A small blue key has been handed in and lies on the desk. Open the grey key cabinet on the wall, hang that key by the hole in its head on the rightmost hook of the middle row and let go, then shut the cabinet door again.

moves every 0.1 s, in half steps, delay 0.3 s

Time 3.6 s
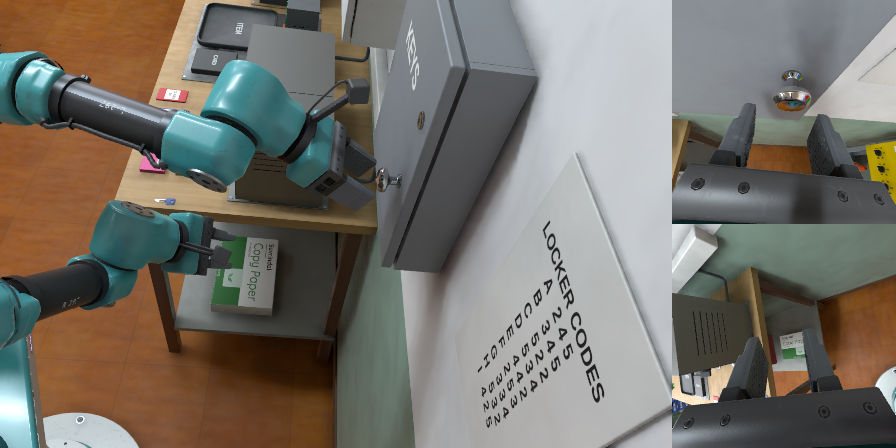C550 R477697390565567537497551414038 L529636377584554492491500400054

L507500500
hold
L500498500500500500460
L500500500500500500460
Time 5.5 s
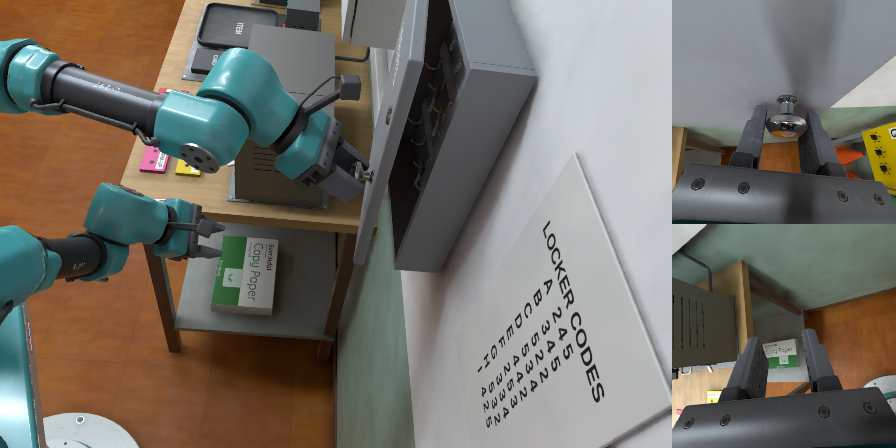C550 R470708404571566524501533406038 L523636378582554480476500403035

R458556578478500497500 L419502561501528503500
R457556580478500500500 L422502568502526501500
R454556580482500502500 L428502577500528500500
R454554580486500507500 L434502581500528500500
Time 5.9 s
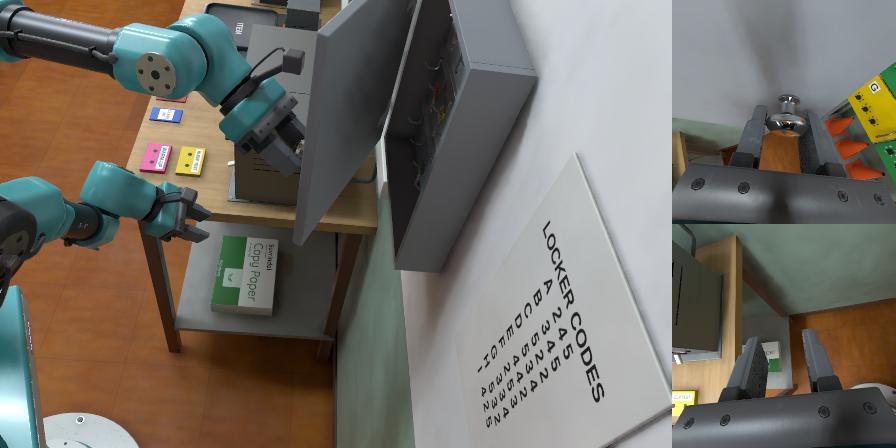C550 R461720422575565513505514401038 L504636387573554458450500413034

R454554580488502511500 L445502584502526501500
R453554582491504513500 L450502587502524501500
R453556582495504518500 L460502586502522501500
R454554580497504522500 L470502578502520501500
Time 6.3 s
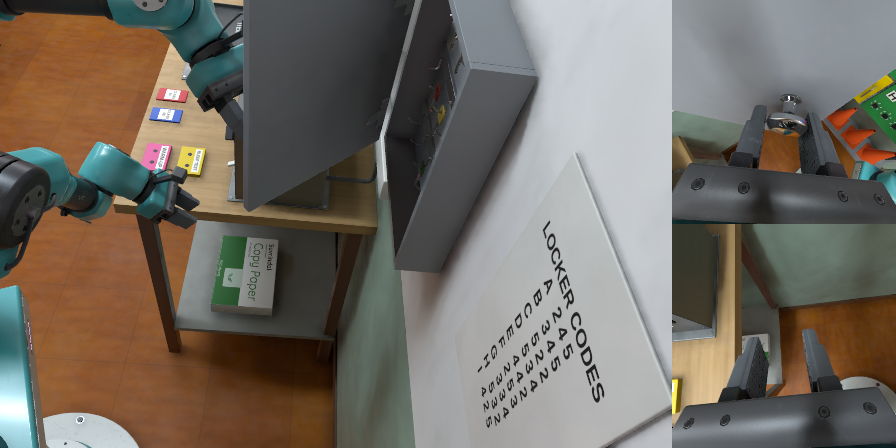C550 R451733439574567503505499400038 L488636403560554441429500429035

R457554577501504527500 L479502572502518501500
R457550570504504531500 L484502564500516500500
R466538555505504529500 L490502556502512501500
R475528541505502525500 L494500546502508501500
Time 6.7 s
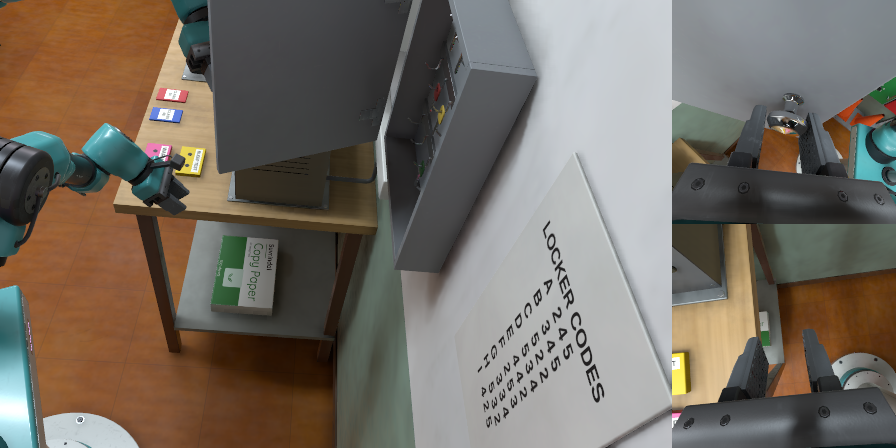C550 R440747459562579497502495400038 L479636422543554428414500449036

R484520528506500520500 L498500525502504501500
R490518519505500515500 L501498510
R496508509503502509500
L501498503500496500500
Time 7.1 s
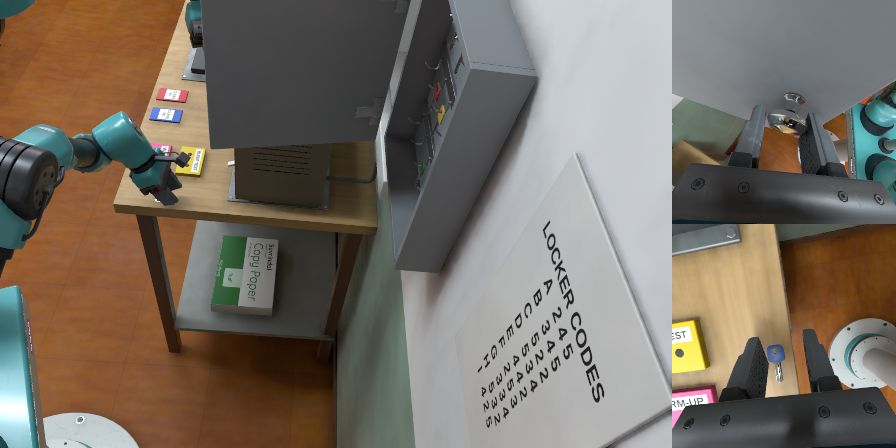C550 R434754469546589498500498400038 L477636432534554423408500460036

R501500498500500500500
hold
R500500500500500500496
R500504500
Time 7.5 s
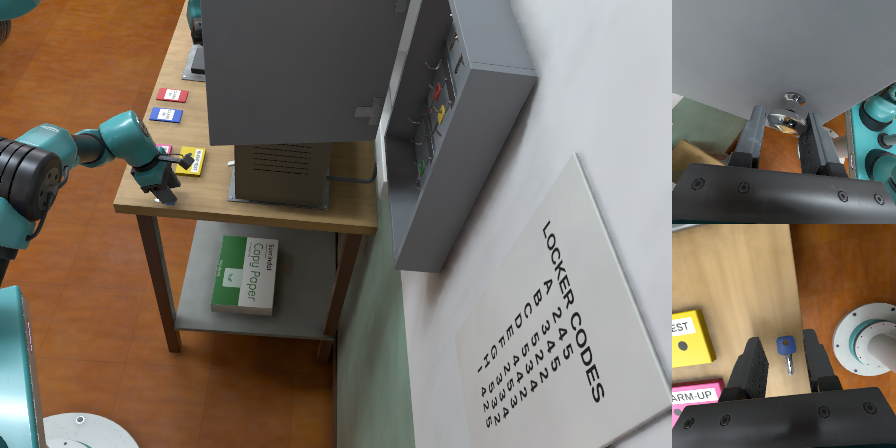C550 R432757472539592500499500400038 L477636433532555423408500461036

R500508500
R502510501 L502498501
R502510501
R502510501
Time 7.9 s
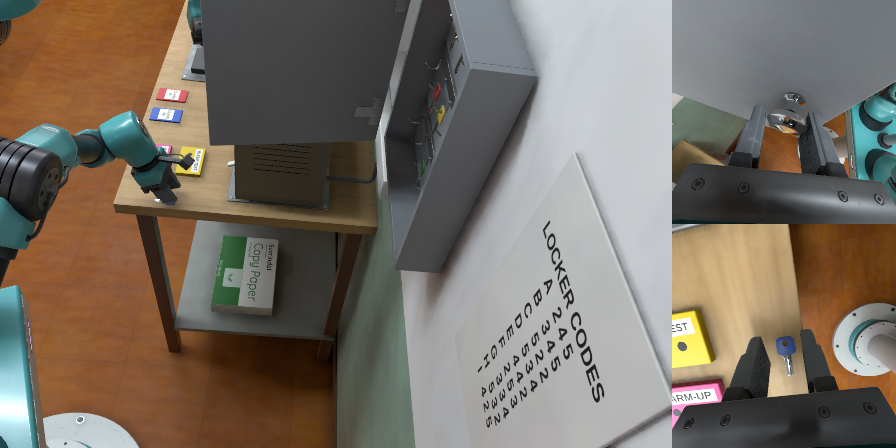C550 R432757472539592500499500400034 L477636433532555423408500461036

R500510500
R502510501
R502510501499502497500
R500510500
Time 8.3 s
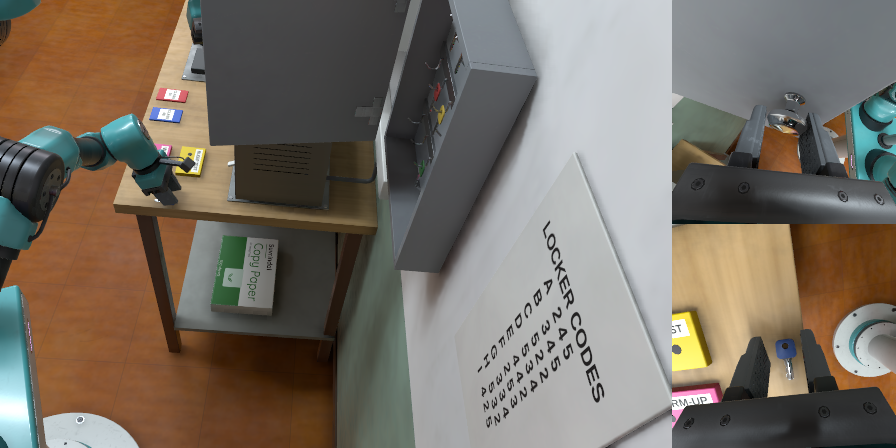C550 R433759472539592500499500400034 L477636433533555423408500461036

R500510500500500500500
R500510500
R500510500
R500510500
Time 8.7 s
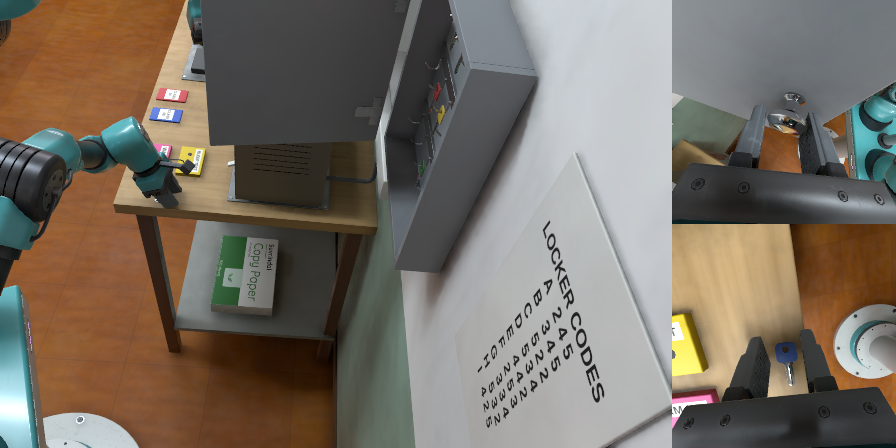C550 R433762472540592499498500400034 L477636433533555423408500461036

R500500500 L500500500500500500500
hold
hold
hold
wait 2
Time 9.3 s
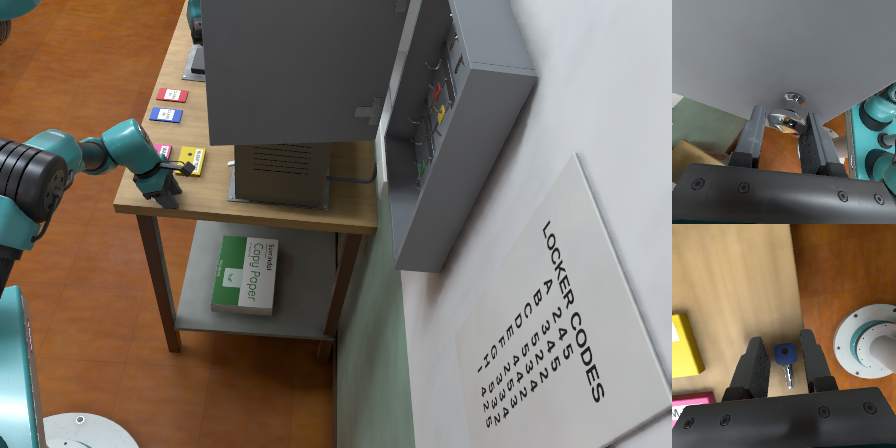C550 R433763472540592499499500400034 L477636433533555423408500461036

R500502500
R500502500500500500466
hold
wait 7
R500488500
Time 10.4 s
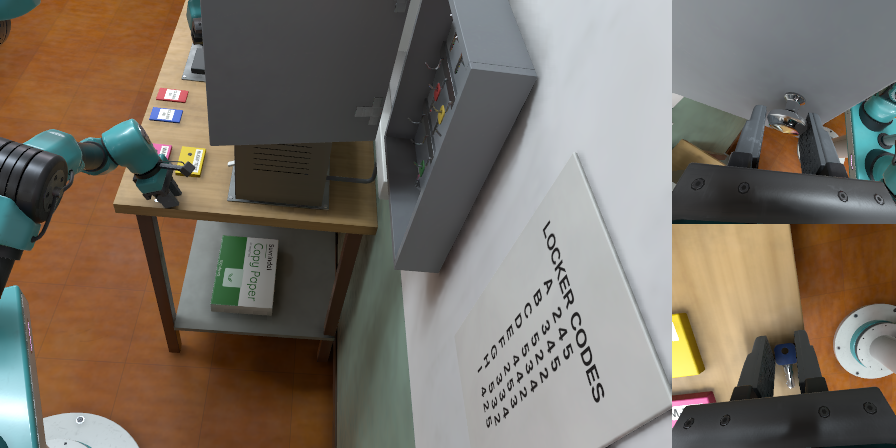C550 R433763472540592499499500400022 L477636433533555423408500461036

R496472499
R487458501
R483456501
R486472500
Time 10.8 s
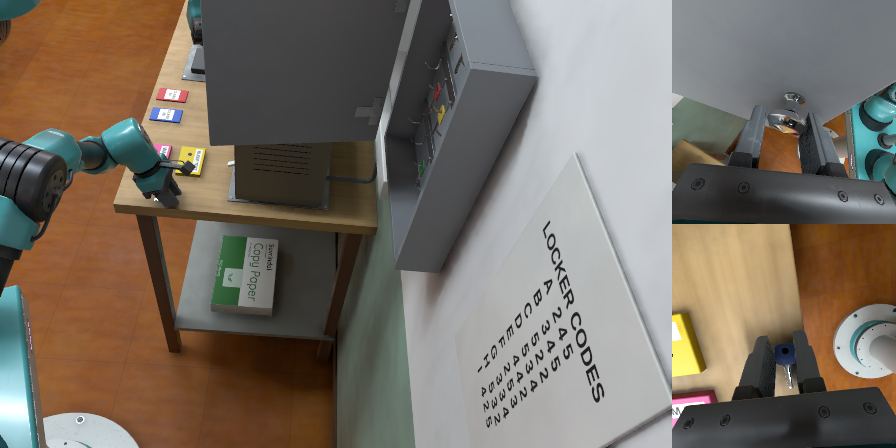C550 R432760472540592499499500400022 L477636433533555423408500461036

R496492499
hold
hold
R504476476503490495500
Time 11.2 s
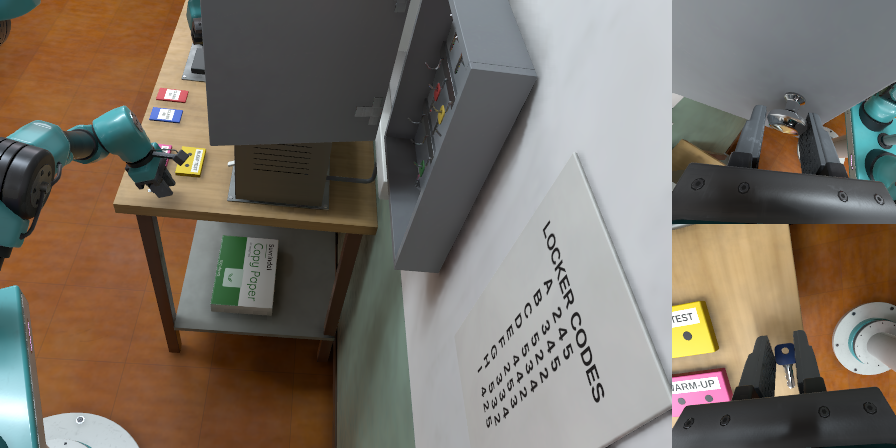C550 R430754472540592499499500400022 L477636433533555423408500461036

R508450452507480490500
R511436436512476489500
R515436426511476491500
R517432423513478492500
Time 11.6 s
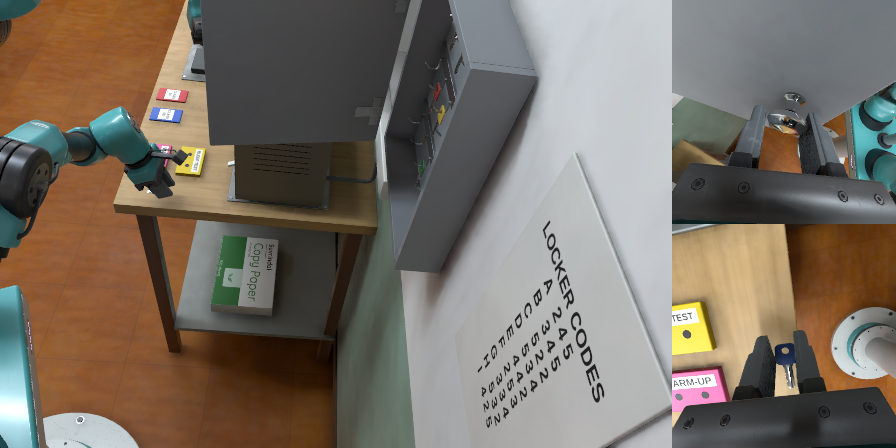C550 R431748467543590505506502400022 L477636433533555423408500461036

R521434425512480493500
R526436424511484495500
R531438424512488496500
R533436424512490496500
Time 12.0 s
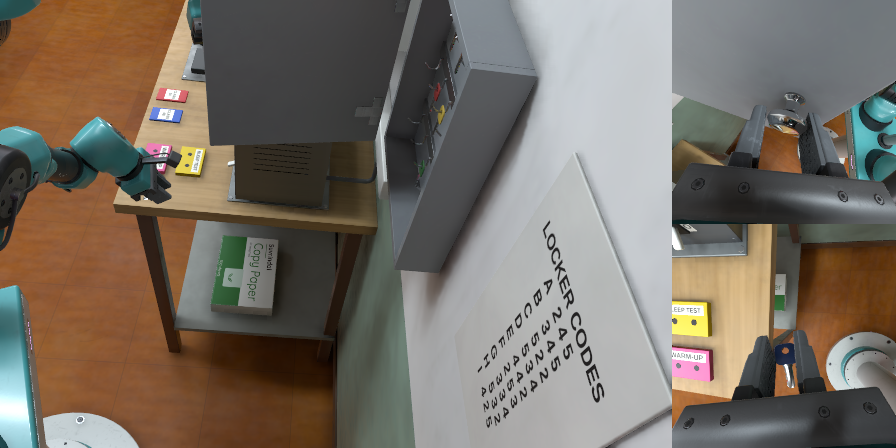C550 R434734451547586521524511403022 L477636433533555423408500461036

R535436425512490493500
R539436430510492492500
R542436429510496492500
R545434429509498489500
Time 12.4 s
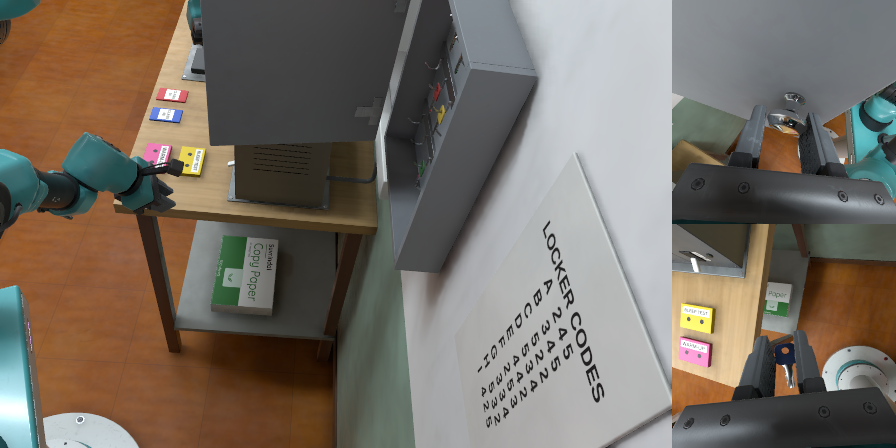C550 R441719434548581533533518407022 L477636433533555423408500461036

R547434433509498487500
R552432436508500484500
R553432437508502484500
R554430440507502483500
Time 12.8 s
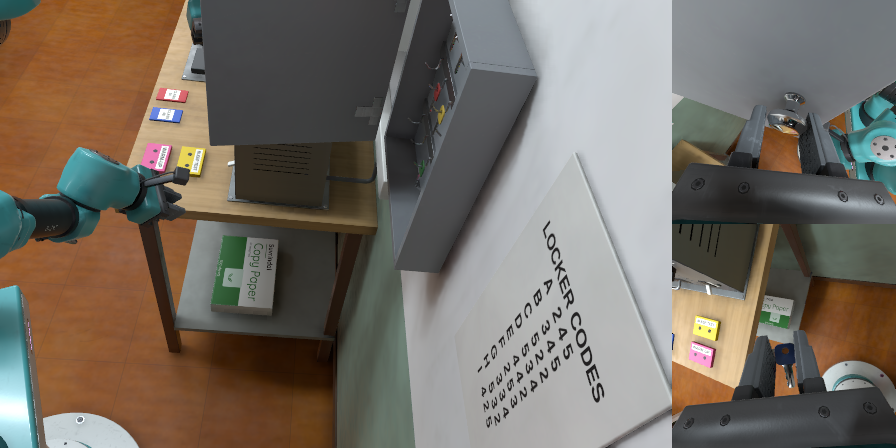C550 R451705419553574540537522410022 L477636433533555423408500461036

R557428442505504482500
R561426444504506479500
R561424447503508478500
R562424450503508478500
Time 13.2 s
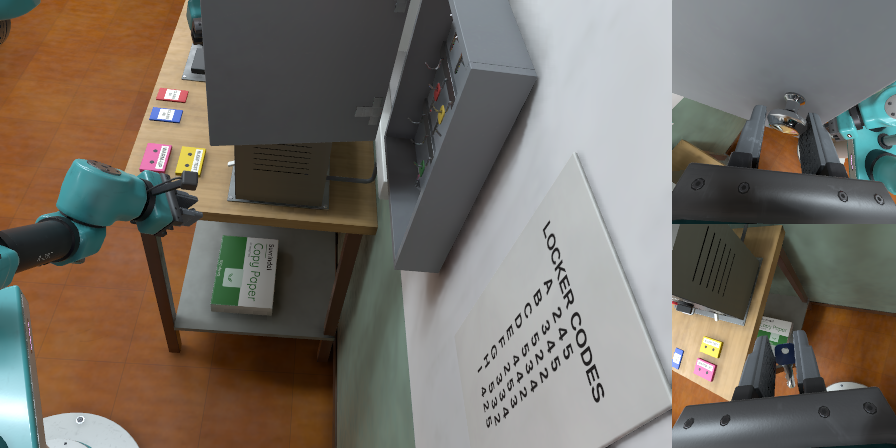C550 R463689405563565543538522410022 L477636433533554423408500461036

R561426454501508477500
R565422456498510477500
R565422459498512477500
R569420461498514477500
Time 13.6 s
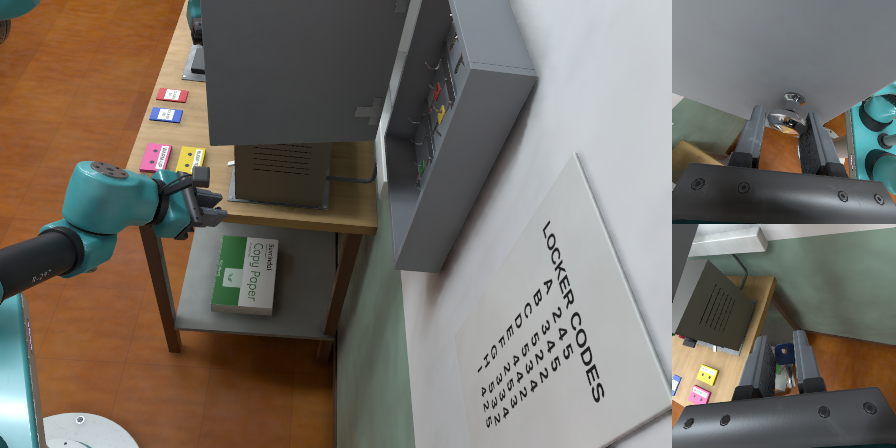C550 R475675395574554541537518409022 L477636433533555423408500461036

R568422466497514479500
R569422469494514480500
R571420472494514480500
R573422476495516482500
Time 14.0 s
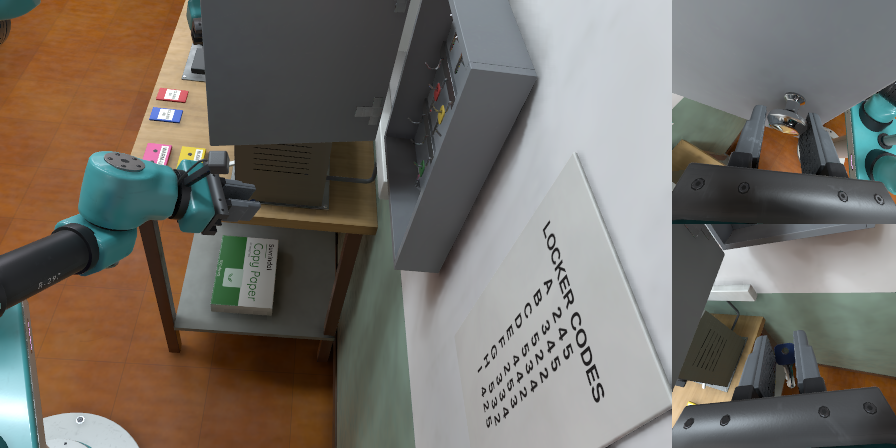C550 R492655385586540531530510405022 L477636433533555423408500461036

R572424478495516482500
R575426480494516484500
R579428482494516484500
R580434488494516487500
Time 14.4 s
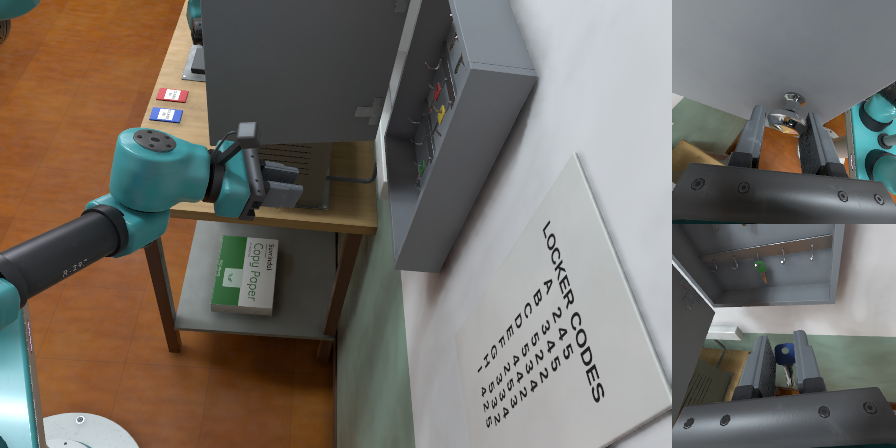C550 R508638379594529519520502402022 L477636433533555423408500461036

R579442490495516489500
R570456496501514491500
R564466497504510493500
R554476497506508494500
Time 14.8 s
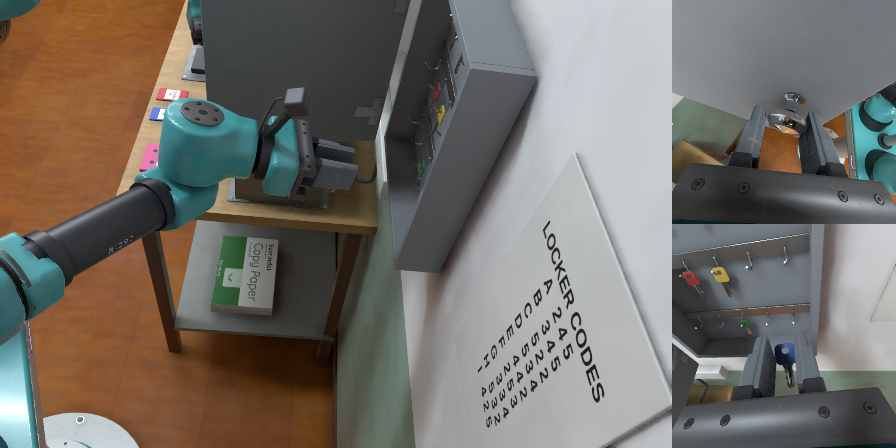C550 R525623376598520507507496400022 L477636433533555423408500461036

R544484498506508494500
R526494500
hold
hold
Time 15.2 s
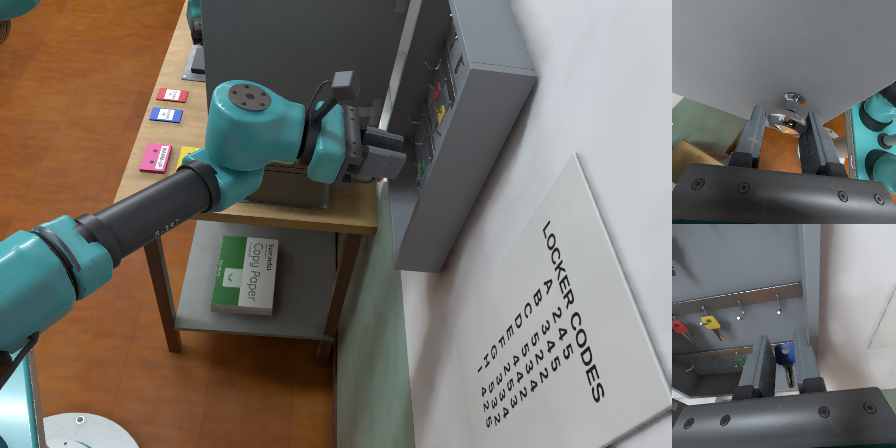C550 R538618375599516500500500400022 L477636433533555423408500461036

hold
hold
R515490503
R528480504
R532484506
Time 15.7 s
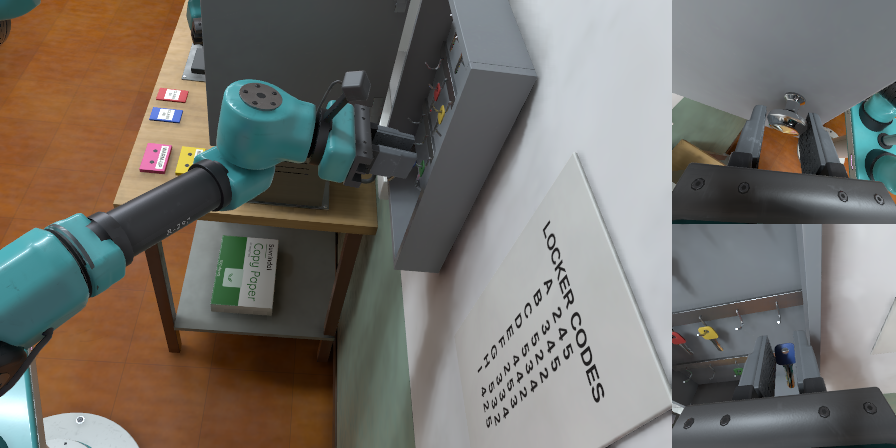C550 R539617376599516500500500400022 L477636433533555423408500461036

R528490504
R525498502
R519502500
hold
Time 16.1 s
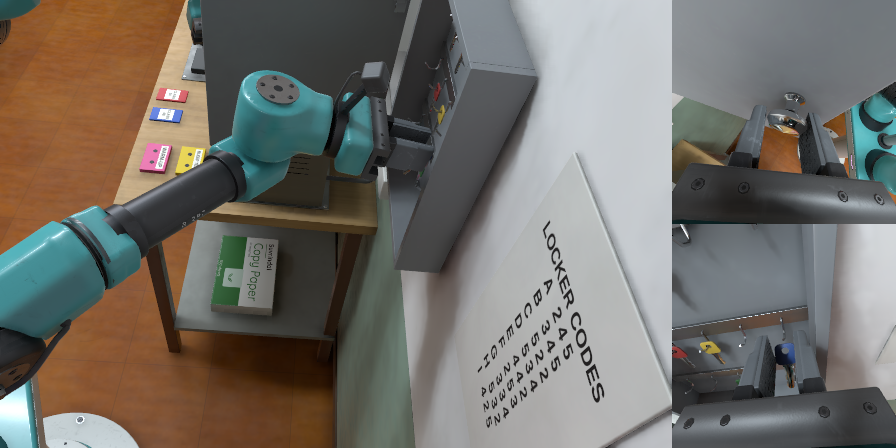C550 R544615377599516500500500400022 L477636433533555423408500461036

hold
hold
hold
R504506501
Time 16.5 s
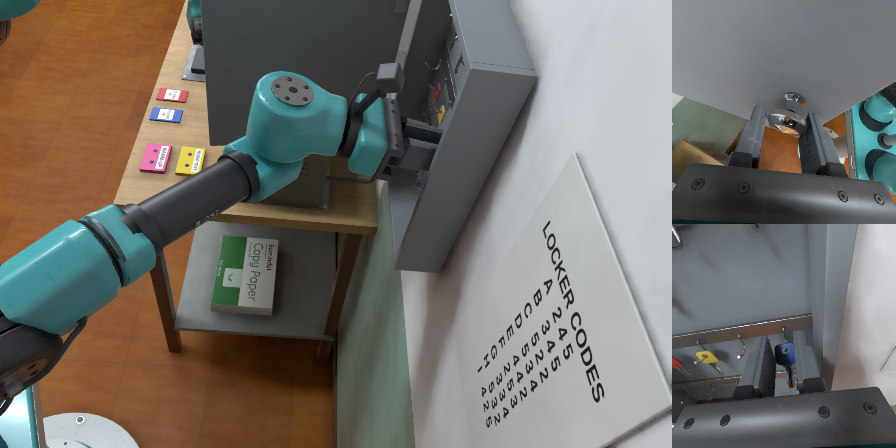C550 R547615377599516500500500400022 L477636433533555423408500461036

R509510501
R512510500498500499500
R510508499499500494500
R510510499499500483500
R509508501500500474500
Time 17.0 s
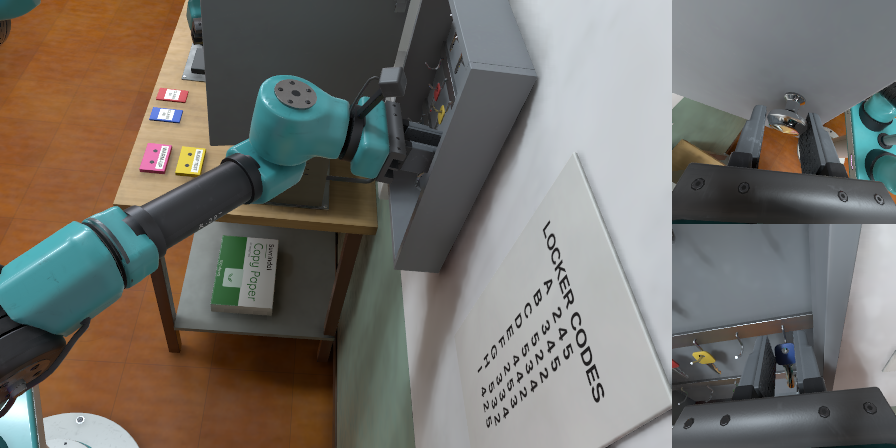C550 R549616377599515500500500400022 L477636433533555423408500461036

R507508500500500467500
R504506501500500467500
R503504499500498478500
R502500501
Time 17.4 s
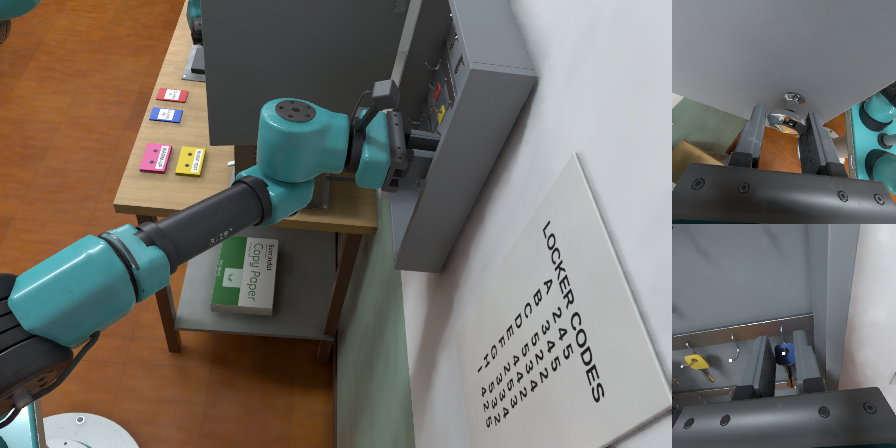C550 R551618377600497499499500400022 L477636433533555423408500461036

hold
hold
R500500500500502500511
hold
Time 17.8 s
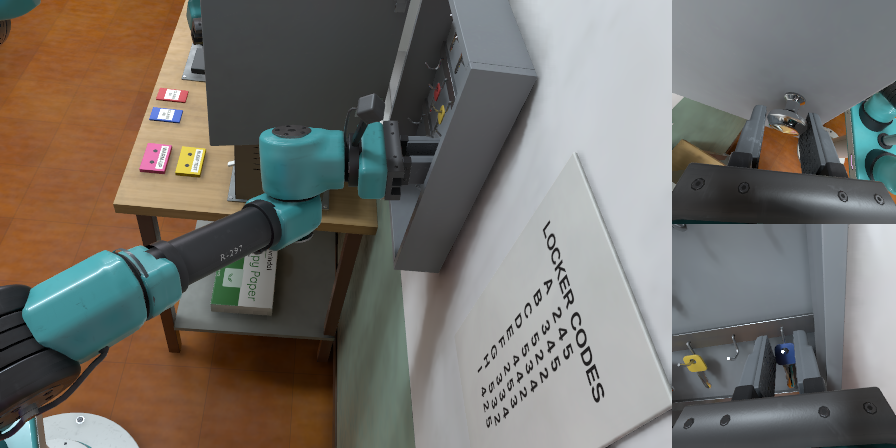C550 R551618377599488500500500400022 L477636433533555423408500461036

hold
hold
R496500499
R481500500
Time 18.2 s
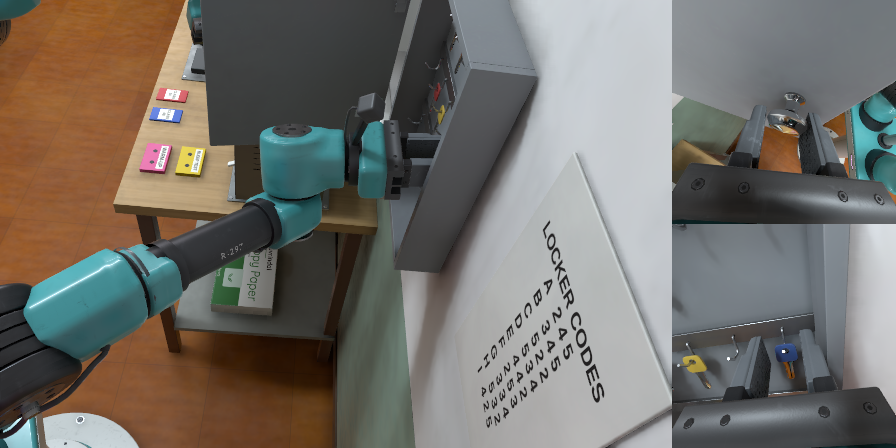C550 R551618377599488499499500400033 L477636433533555423408500461036

R464500500
R450500500
R441500499
R441500499
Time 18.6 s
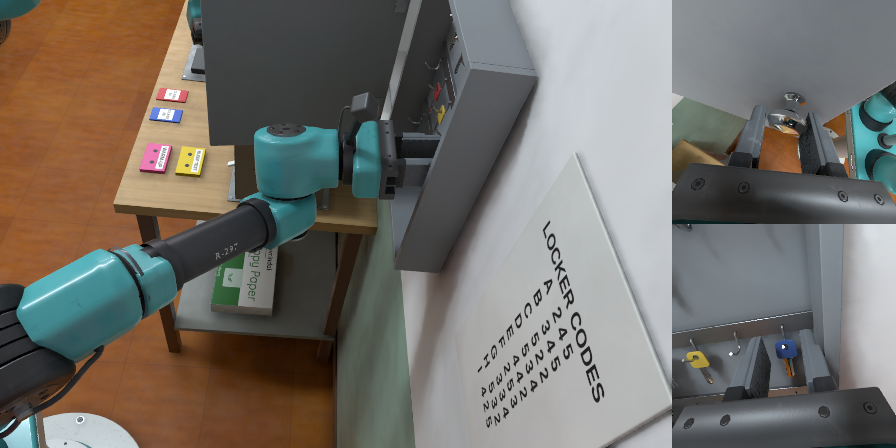C550 R547618377599488499499500400033 L477636433533555423408500461036

R450500500
R471500500
hold
hold
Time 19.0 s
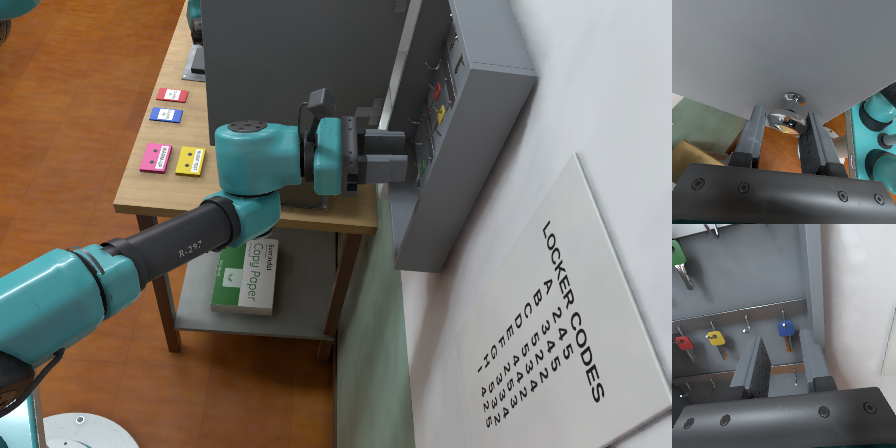C550 R534618377599488499499500400033 L477636433533555423408500461036

hold
R495526489500498512500 L504500476500492500500
R488556478501498524500 L509500451500482500500
R488572463501494532500 L517500427500474500500
R491582458500490533500 L523500417500474500500
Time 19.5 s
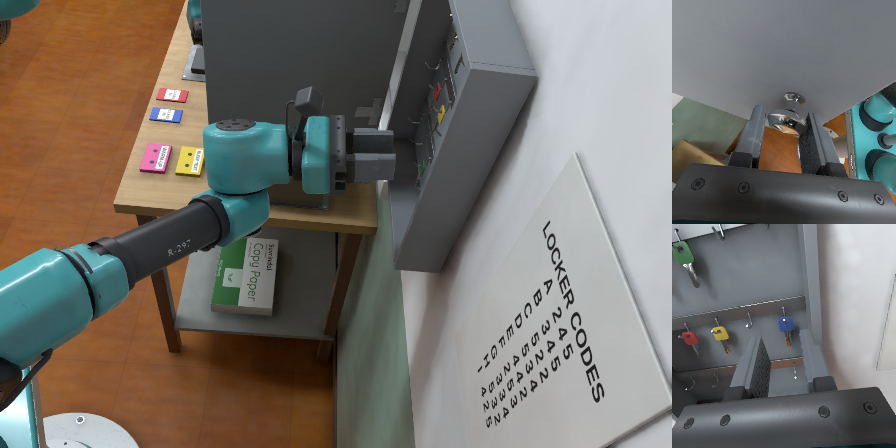C550 R533619377599489499499500400033 L477636433533555423408500460036

R493586445501490534500 L534500412500472500500
R494590441500492533500 L539500415498470499500
R496588433499496531500 L547500418498470499500
R495590432500498529500 L553500423500470500500
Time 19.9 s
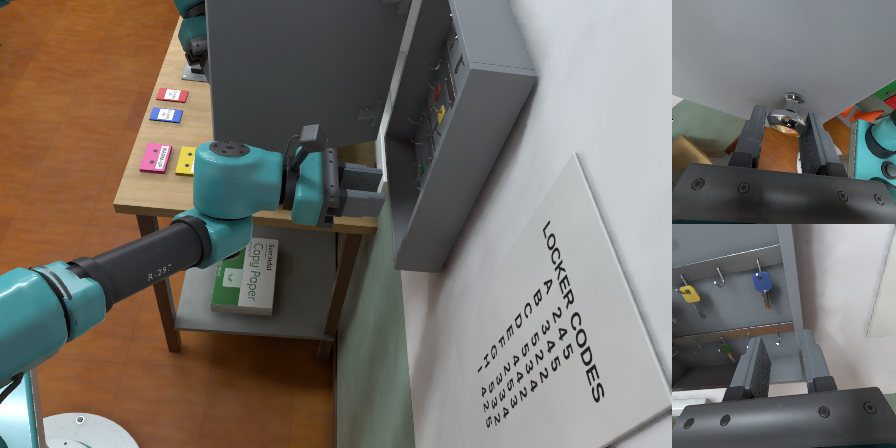C550 R531633370600509504504500400033 L480636419547555431417500444036

R496588430501502524500 L560500427500468500500
R498582430498504521500 L564500432500468500500
R500576435498508518500 L570500438500470500500
R501568441498510513500 L575500444500470500500
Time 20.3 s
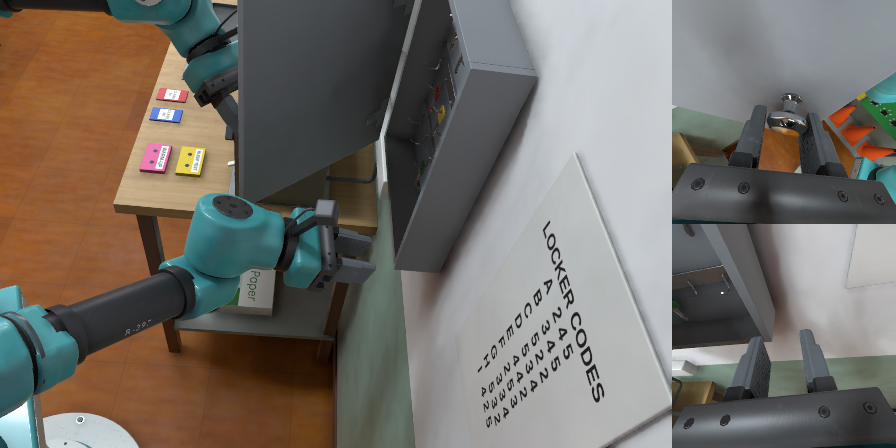C550 R530653356595531508508502400033 L490636400562555444433500425035

R500560450497508512500 L580502452500470500500
R500546460496506509500 L577502460498470499500
R500526478497504505500 L573502469498472499500
R500508493 L570502474500478500500
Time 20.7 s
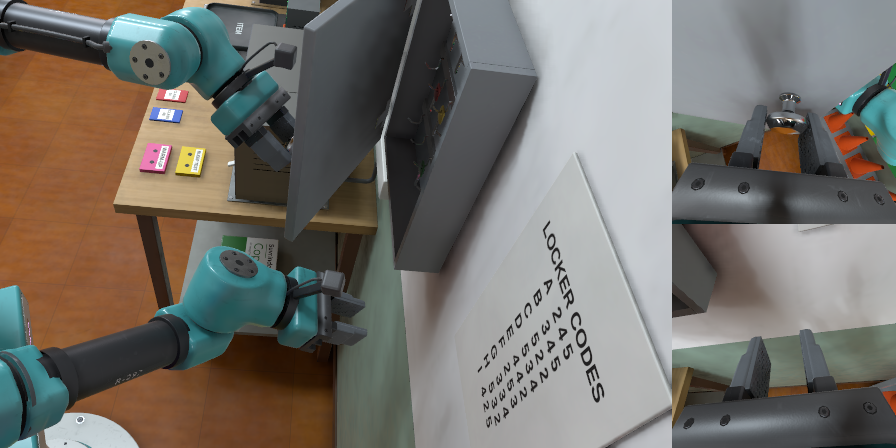C550 R530671339590544502502502400033 L507636385575555464457500410034

L564502482500482500500
L557502487500488500500
L546502492500492500500
L538502494500494500500
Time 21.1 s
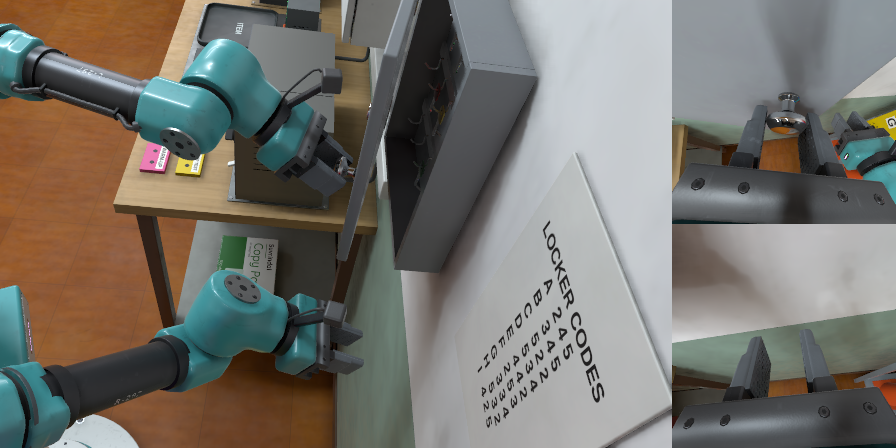C550 R530676335588547499499500400033 L523636378582555483480500402034

L528502497500498500500
L521502497500500500500
L510502499
hold
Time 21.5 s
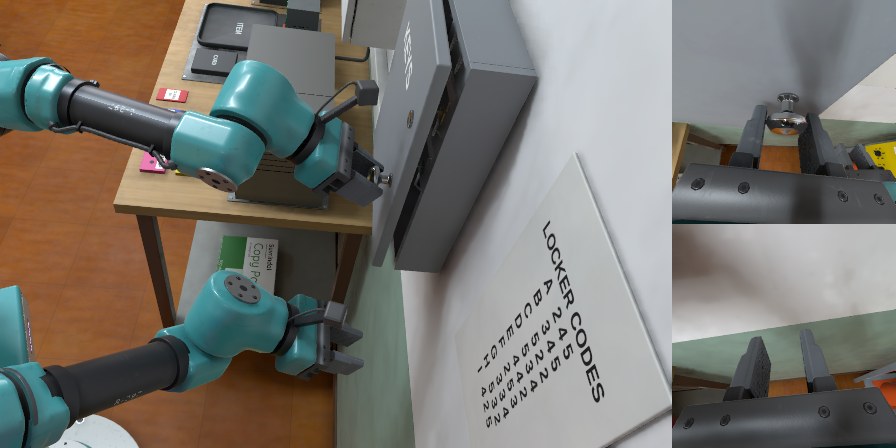C550 R530676335588547499499500400033 L533636376584554493492500400035

hold
L503500499500504500525
L500500500
hold
L496500499
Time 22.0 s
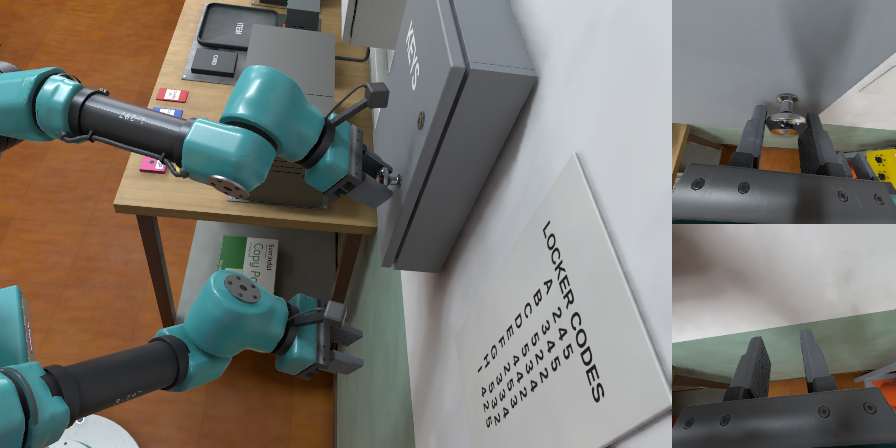C550 R530676335588547499499500400033 L534636376584554494493500400035

L477502502
L452504504
L432506505
L425508505
L425508508
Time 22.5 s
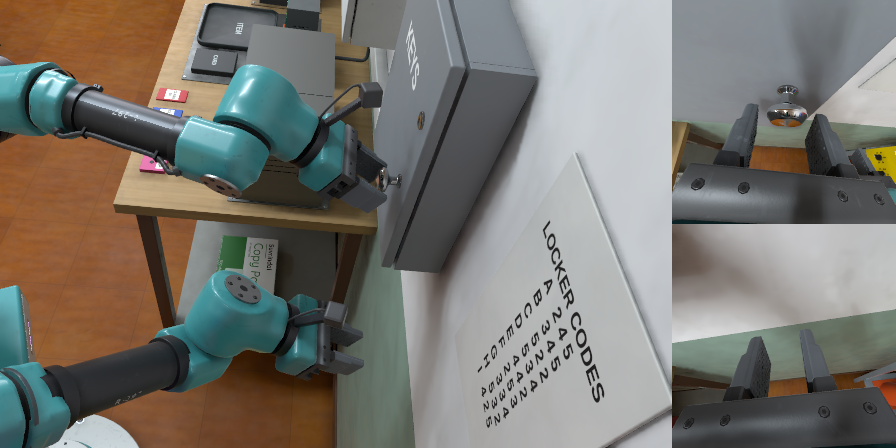C550 R530676335588547499499500400033 L529637376584554493492500400059

L433508506
L443506503
L453504502
L473502501
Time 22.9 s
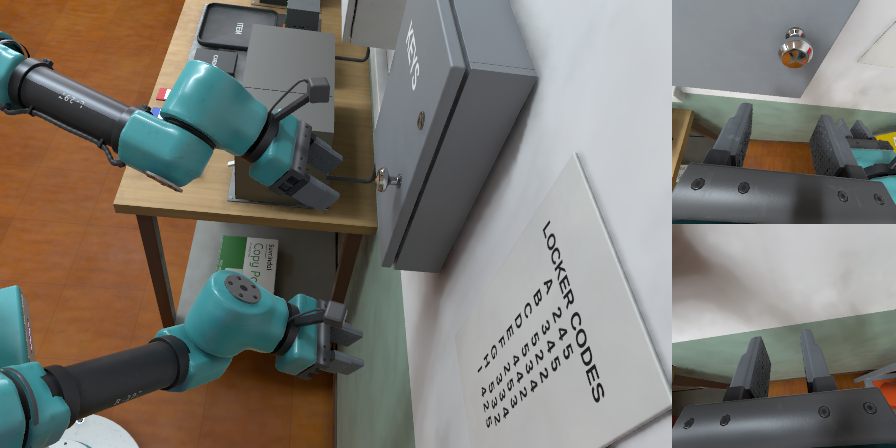C550 R530676335588547499499500400033 L513638378584554493491500400060

L492502502
hold
hold
hold
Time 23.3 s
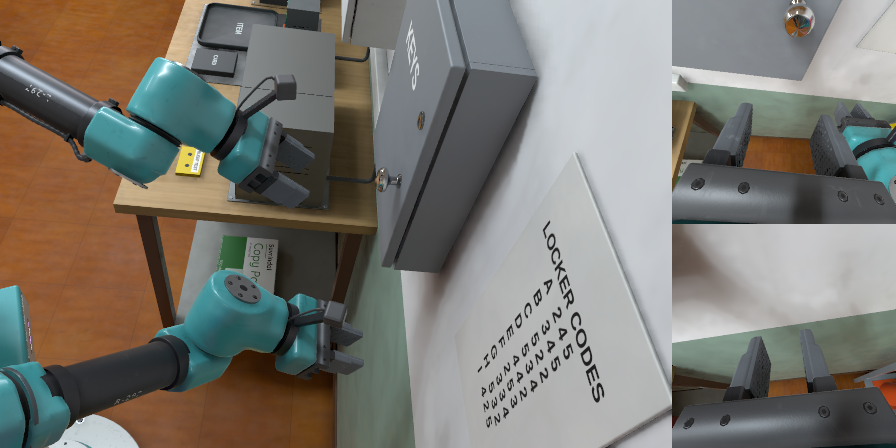C550 R530676335588547499499500400033 L507639378584554493491500400060

hold
hold
hold
hold
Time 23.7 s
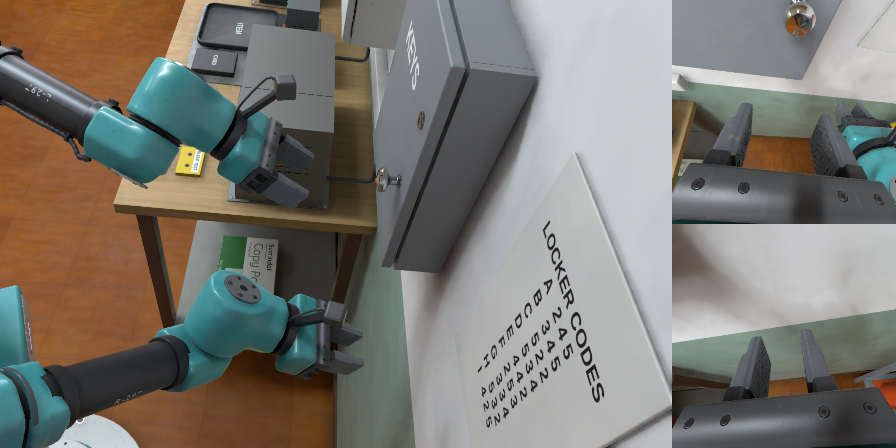C550 R530676335588547499499500400033 L507639378584554493491500400060

hold
hold
hold
hold
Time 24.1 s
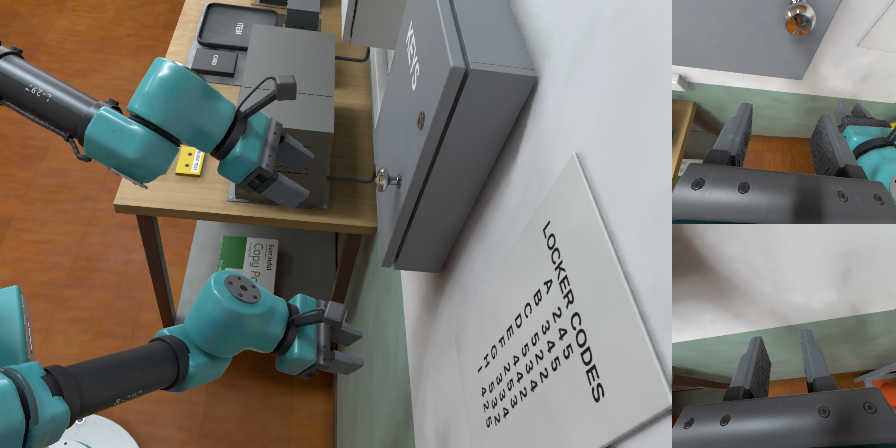C550 R530676335588547499499500400033 L507639378584554493491500400060

done
